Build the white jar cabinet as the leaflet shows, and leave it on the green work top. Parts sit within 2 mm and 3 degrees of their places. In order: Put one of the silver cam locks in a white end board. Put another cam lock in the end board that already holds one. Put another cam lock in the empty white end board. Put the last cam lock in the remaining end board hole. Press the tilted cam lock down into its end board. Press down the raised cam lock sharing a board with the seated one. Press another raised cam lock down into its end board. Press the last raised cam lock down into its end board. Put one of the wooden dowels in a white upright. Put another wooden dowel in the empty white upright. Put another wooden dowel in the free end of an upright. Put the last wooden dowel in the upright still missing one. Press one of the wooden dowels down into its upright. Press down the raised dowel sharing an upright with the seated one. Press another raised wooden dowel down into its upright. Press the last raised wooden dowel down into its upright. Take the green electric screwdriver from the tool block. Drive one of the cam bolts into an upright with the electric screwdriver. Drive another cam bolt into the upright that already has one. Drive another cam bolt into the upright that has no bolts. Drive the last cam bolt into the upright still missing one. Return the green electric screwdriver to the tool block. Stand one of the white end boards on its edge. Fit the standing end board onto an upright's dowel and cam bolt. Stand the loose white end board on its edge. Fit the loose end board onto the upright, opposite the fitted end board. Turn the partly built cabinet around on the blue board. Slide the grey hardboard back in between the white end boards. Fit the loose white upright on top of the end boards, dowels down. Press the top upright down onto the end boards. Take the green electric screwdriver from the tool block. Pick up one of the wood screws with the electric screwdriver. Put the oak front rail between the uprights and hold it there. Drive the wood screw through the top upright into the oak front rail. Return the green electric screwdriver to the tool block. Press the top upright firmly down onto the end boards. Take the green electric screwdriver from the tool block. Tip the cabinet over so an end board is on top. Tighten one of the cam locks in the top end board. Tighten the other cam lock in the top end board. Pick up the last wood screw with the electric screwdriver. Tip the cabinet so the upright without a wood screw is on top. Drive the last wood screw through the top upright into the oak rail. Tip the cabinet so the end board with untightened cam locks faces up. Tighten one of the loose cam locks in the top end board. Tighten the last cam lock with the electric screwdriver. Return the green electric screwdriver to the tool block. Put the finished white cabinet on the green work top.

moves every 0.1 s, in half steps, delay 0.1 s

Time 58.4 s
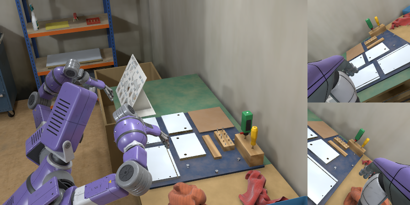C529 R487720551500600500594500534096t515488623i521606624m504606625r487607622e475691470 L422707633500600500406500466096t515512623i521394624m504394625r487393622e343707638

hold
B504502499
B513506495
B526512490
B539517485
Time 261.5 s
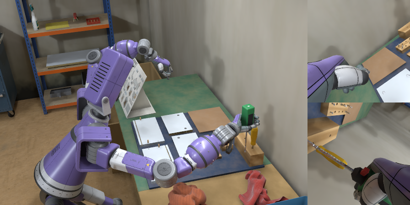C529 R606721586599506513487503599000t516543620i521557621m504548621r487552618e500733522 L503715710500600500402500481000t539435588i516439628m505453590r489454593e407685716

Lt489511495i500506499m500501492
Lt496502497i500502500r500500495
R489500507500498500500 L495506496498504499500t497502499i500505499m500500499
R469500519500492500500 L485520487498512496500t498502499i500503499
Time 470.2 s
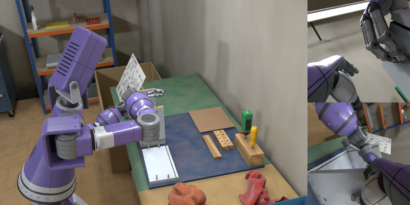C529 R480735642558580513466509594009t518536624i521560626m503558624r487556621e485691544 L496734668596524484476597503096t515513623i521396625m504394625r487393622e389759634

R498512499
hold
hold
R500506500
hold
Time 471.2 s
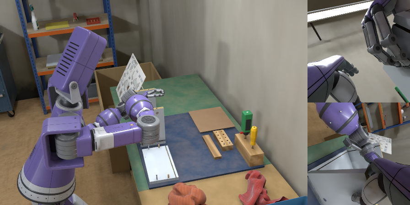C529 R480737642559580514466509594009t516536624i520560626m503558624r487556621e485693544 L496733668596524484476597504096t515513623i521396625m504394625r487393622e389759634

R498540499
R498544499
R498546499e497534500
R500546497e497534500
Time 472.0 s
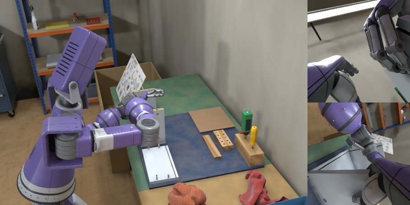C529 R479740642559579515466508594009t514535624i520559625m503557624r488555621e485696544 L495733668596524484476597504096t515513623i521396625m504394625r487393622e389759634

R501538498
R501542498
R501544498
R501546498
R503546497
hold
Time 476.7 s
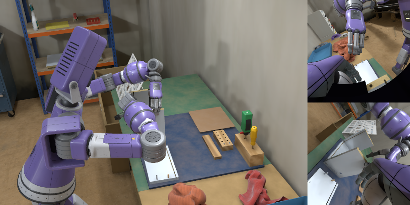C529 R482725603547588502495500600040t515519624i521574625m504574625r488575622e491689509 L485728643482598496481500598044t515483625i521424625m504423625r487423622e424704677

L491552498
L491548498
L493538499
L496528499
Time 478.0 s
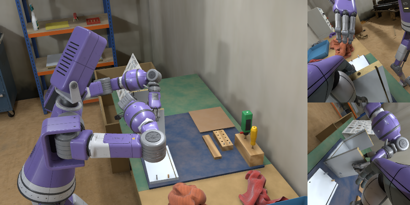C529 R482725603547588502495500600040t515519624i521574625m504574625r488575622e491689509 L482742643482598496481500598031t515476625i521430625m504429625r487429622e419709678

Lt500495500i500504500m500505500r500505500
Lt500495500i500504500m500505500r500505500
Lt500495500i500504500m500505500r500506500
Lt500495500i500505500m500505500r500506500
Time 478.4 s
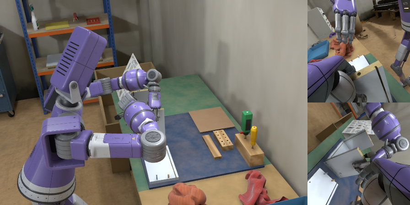C529 R482725603547588502495500600040t515519624i521574625m504574625r488575622e491689509 L482742643482598496481500598020t515470625i521435625m504436625r487435622e419709678

Lt500495500i500505500m500505500r500506500
Lt500495500i500505500m500501500r500501500
Lt500500499i500503500m500499500
R500500500500502500500 Lt502480492i500510496m500506497r501505498
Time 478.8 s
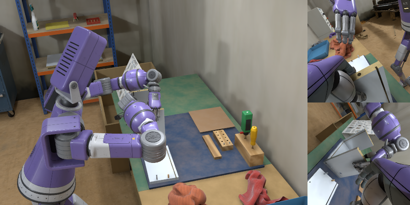C529 R482725603547588502495500600040t515519624i521574625m504574625r488575622e491689509 L482741643482598496481500598013t515467625i521439626m504438626r487439622e420709678

Lt504462481i499520491m501513495r501507497
Lt507451469i499528485m501517492r501509496
Lt507453470
hold
Li499528486
hold
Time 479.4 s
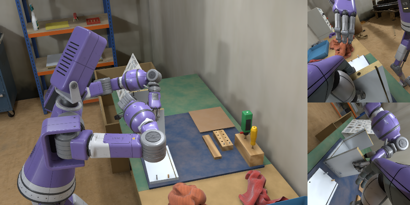C529 R482725603547588502496500600040t515519624i521574625m504574625r488575622e491689509 L482742643482598496482500598009t515464624i520440625m504440625r487439622e420709678

hold
L509500505502488501500
L519500508502478501500
L529502512500470500500
L537502512500464500500
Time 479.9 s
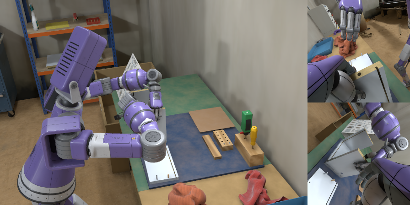C529 R482725603547588502496500600040t515519624i521574625m504574625r488575622e491689509 L485742644481598495472500596009t515464624i522440625m504439625r488439622e420709678

L537502515500462500500
R500500500 L534504518501462498500
L534504521501460498500e489492507
L533504523500460500500
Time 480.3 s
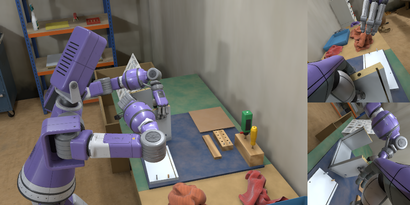C529 R482725603547588502496500600040t515519624i521574625m504574625r488575622e491689509 L493742647484598490448500586009t514464624i522441625m504439625r488438622e419709678

L532504527500460500500
L530504530500460500500
L527504530500460500500
L525504532500460500500t510453470
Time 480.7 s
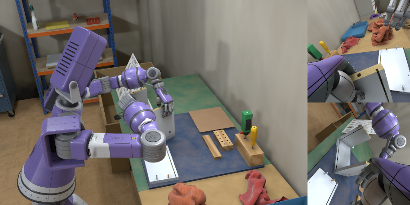C529 R482725603547588502496500600040t515519624i521574625m504574625r488575622e491689509 L499742652487598486427500569009t514464624i522441625m504439625r488437622e418708678

L523504535500460500500
L520504535500460500500
L517504535502460501500
L516504537502460501500
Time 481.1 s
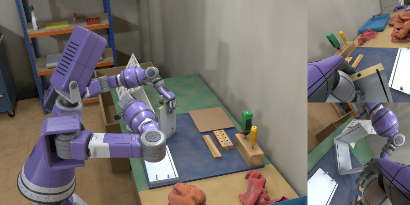C529 R482725603547588502496500600040t515519624i521574625m504574625r488575622e491689510 L504742659491598483412500547009t514465624i522441625m504439625r488437622e416707679

L515504538500460500500
L512504539500460500500
L508504541500458500500t511453469i498526486
L505504541500458500500
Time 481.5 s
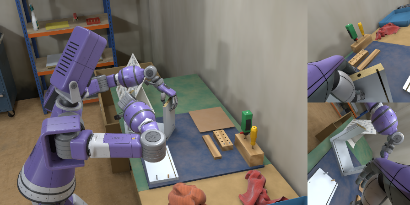C529 R482725603547588502496500600040t515519624i521574625m504574625r488575622e491689509 L507742666495598482403500525009t514465624i522441625m504439625r488437622e414706681

L502504541500460500500
L501504540500460500500
L498504540502460501500
L495504540502460501500
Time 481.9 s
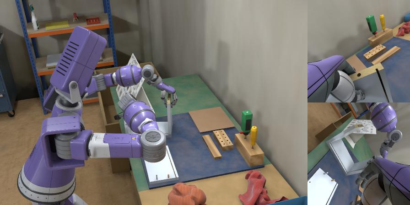C529 R482725603547588502496500600040t515519624i521574625m504574625r488575622e491689509 L508742675502598481400501494009t514464624i520441625m504439625r487437622e410705682

L492504540500460500500e479486509
L491504539500460500500
L486504538499460502500
L485504537499460502500
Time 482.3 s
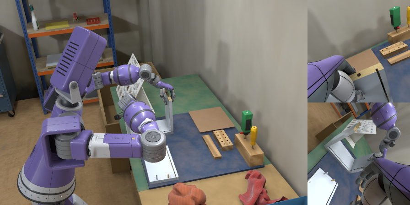C529 R482725603547588502496500600040t515519624i521574625m504574625r488575622e491689510 L507742683507598482406501467009t514464624i520441625m504439625r487437622e406703683

L482504537502460501500t512453469m500517491
L479504534502460501500
L474504533500460500500
L474504531499460502500
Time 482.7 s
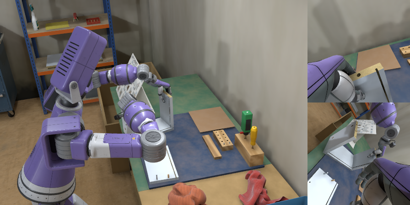C529 R482725603547588502496500600040t515519624i521574625m504574625r488575622e491689510 L503742691511598485418500443009t514464624i520441625m502439625r487437622e403701684

L473504529499460502500
L471504528502458501500
L470504527502460501500
L467504524500460503500
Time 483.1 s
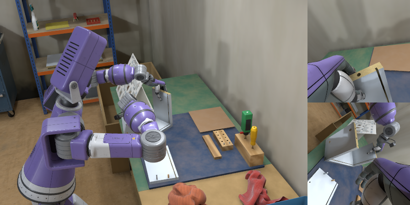C529 R482725603547588502496500600040t515519624i521574625m504574625r488575622e491689510 L498742697515598488436501423009t514464624i520441625m502439625r487438622e399700685

L465504523499460502500
L465504517500460500500
L462504517500460503500
L462504515500460503500
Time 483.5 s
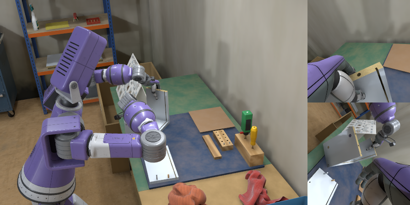C529 R482725603547588502496500600040t515519624i521574625m504574625r488575622e491689510 L492742701518598492456500410009t514464624i520441625m502439625r487438622e396699686

L461504512499460502500
L459504508499460502500
L458504506500460503500
L461504503502460501500
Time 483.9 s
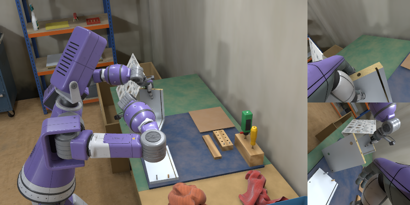C529 R482725603547588502496500600040t515519624i521574625m504574625r488575622e491689510 L484742704519598496482500402009t515464624i520441625m502439625r487438622e394698686

L460504501500460500500
L460504498499460502500
L467504499499466502500
L476504498499474502500
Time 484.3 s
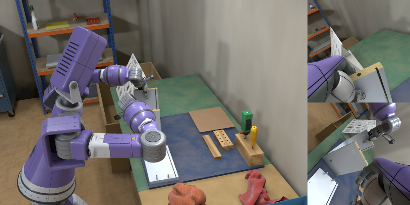C529 R482725603547588502496500600040t515519624i521574625m504574625r488575622e491689510 L476742705520598502509500400009t515464624i520441625m502439625r487438622e393697686

L486504498
L494504498500494503500e504496501
hold
L498504499499498502500
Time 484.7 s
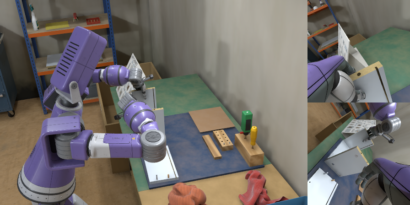C529 R482725603547588502496500600040t515519624i521574625m504574625r488575622e491689510 L473742705519598505520501402009t515464624i520441625m502440625r487439621e393697686

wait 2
L498502499
L498500499t509463480i500521490m503513494r500506498
Lt503486495i500508497m501504498r500502499
Lt500501500i499500500m499500500r500499500
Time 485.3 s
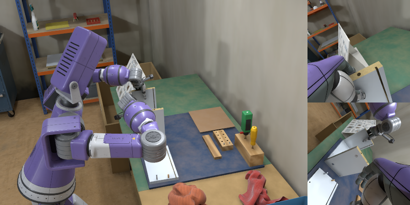C529 R482725603547588502496500600040t515519624i521574625m504574625r488575622e491689510 L473742705519598504520500402009t515465624i521441625m502440625r487439621e393696686

L501500498t499501500i497499500m499499500r500499500
Lt499501500i499498500m499498500r500498500
Lt500501500i500498500m500498500r500498500
Lt500506500i500495500m499495500r500494500
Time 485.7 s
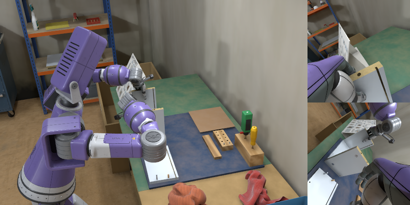C529 R482725603547588502496500600040t515519624i521574625m504574625r488575622e491689510 L473742705518598504521500402014t515467624i520438625m502437625r487437622e394697686

Lt500512500i500487500m500489500r500490500
Lt500513500i500487500m501488500r500489500
Lt500509500i501492500m502493500r501494500
Lt500504500i501499500
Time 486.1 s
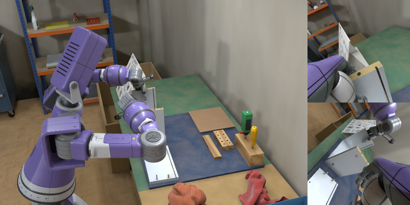C529 R482725603547588502496500600040t515519624i521574625m504574625r488575622e491689510 L473742704518598504521500402034t515477624i520427625m502428625r487428622e394697686

hold
L500496500
L496476499
L491452498
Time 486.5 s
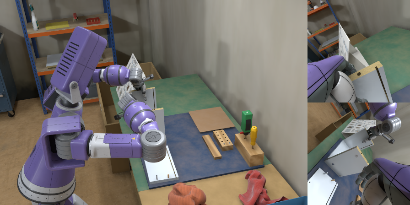C529 R482725603547588502496500600040t515519624i521574625m504574625r488575622e491689510 L473741704518598504521500402040t515481624i521426625m503425625r488425622e394697686

L487434497
L487428497
L490432499500508500500
L494440500500520500500
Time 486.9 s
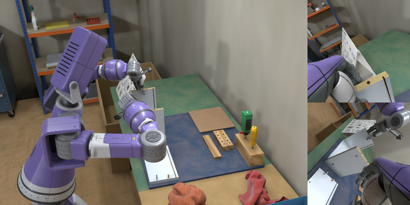C529 R482725603547588502496500600040t515519624i521574625m504574625r488575622e491689510 L470729704519598504521500402040t515481624i521426625m503425625r488425622e392693686

L499450502500528500500
L502462501500534500500
L504468501500536500500
L506470502500536500500
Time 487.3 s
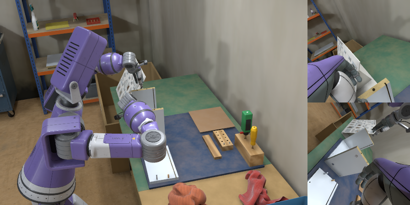C529 R482725603547588502496500600040t515519624i521574625m504574625r488575622e491689510 L470719704519598501506500400040t515481624i521426625m503425625r488425622e388688687

L505468504500536500500
L505468504500538500500
L504470501500536500500
L506470502498536499500
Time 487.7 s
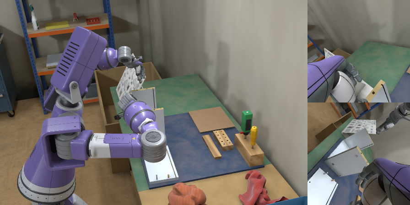C529 R482725603547588502496500600040t515519624i521574625m504574625r488575622e491689510 L471712704518598496476500403040t515481624i521426625m503425625r488425622e382683686

L506468502498536499500
L503468503500536500500
L503468503500536500500
L505470504500534500500
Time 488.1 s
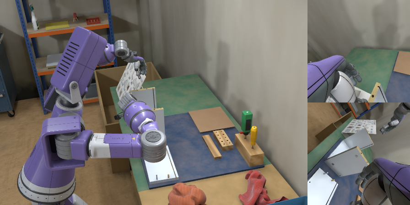C529 R482725603547588502496500600040t515519624i521574625m504574625r488575622e491689510 L472706704517598491454500411040t515481624i521426625m503425625r488425622e379680686

L506476502500528500500
L504484501500522500500
L503490500
hold
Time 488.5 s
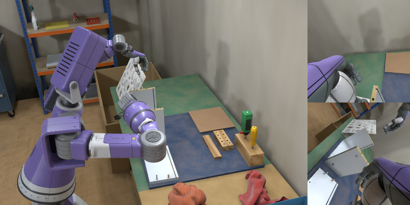C529 R482725603547588502496500600040t515519624i521574625m504574625r488575622e491689510 L473700705514598488434500425040t515481624i521426625m503425625r488425622e379680686

hold
hold
hold
B501503500
B501508500
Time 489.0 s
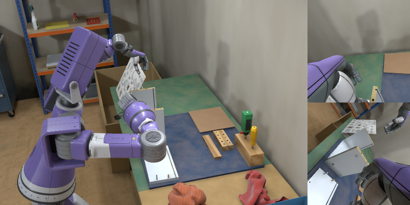C529 R482725603547588502496500600040t515519624i521574625m504574625r488575622e491689510 L473700705514598487433500426040t515481624i521426625m503425625r488425622e379680686

B502513500
B502517499
B503520499
B503523499
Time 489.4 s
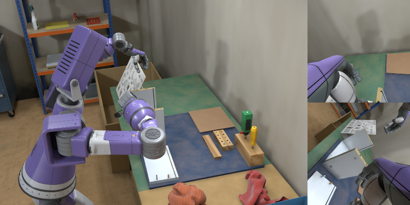C529 R482725609547588502496500600040t515519624i521574625m504574625r488575622e491689514 L473700710514598487433500426040t515481624i521426625m503425625r488425622e379680691

B504527500
B504529500
B504533499
B505535499
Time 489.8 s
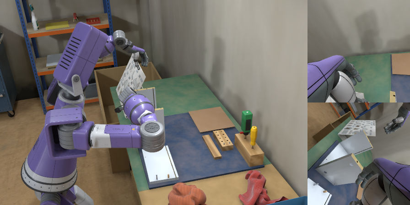C529 R481725620547588502496500600040t515519624i521574625m504574625r488575622e490689525 L472700722514598488433500426040t515481624i521426625m503425625r488425622e379680701

L499500502 B505537499
B505538499
B505539499
B505539499
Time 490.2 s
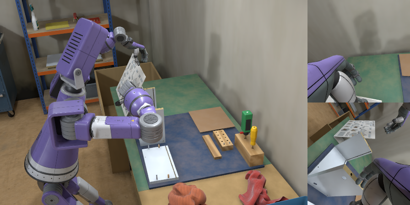C529 R480725635547588502497500600040t515519624i521574625m504574625r488575622e488689540 L471700737514598487433500426040t515481624i521426625m503425625r488425622e378680717

B506539499
B506539499
B505539499
B505537499
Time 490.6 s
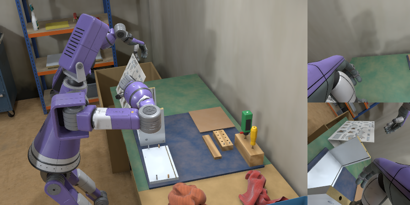C529 R479725650547588502497500600040t515519624i521574625m504574625r488575622e487689557 L470700752514598487432500426040t515481624i521426625m503425625r488425622e377680734

B505536499
B504533500
B504530500
B504527499
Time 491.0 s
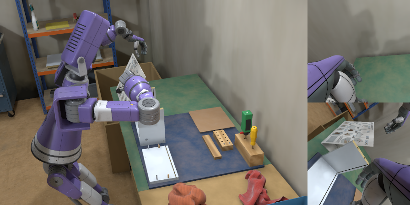C529 R478725667547588501497500600040t515519624i521574625m504574625r488575622e485689572 L469700769514598487432500426040t515481624i521426625m503425625r488425622e376680749

B503524499
B503521499
B502517500
B502514500
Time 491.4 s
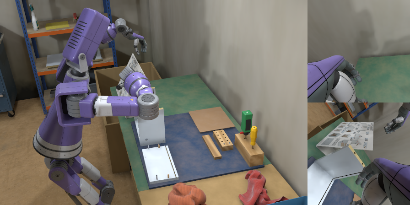C529 R477725676547588501497500600040t515519624i521574625m504574625r488575622e485689582 L469700778514598487432500427040t515481624i521426625m503425625r488425622e375680759

B501509500
B501505500
hold
hold
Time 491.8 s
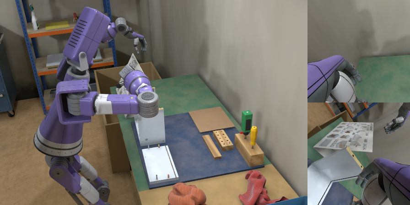C529 R477725680547588501497500600040t515519624i521574625m504574625r488575622e484689586 L469700782514598487432500427040t515481624i521426625m503425625r488425622e375680764

hold
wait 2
R502498501
R510494510504500501500
R522484526510500503500e499514504
